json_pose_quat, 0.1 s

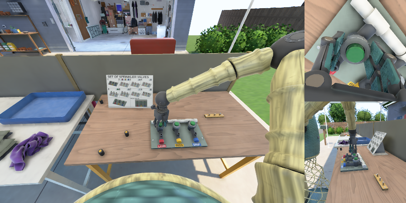R 565 -61 77, 0 1 -100, 49 -87 -1, 51. Base. Head 0 41. Camera 135 -1 665, 76 -1 -65, -1 -100 0
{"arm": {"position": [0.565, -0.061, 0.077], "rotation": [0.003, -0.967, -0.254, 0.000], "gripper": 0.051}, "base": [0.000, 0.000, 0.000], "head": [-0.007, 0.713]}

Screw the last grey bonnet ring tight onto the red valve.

{"arm": {"rotation": [0.003, -0.969, -0.247, 0.000], "gripper": 0.061}}
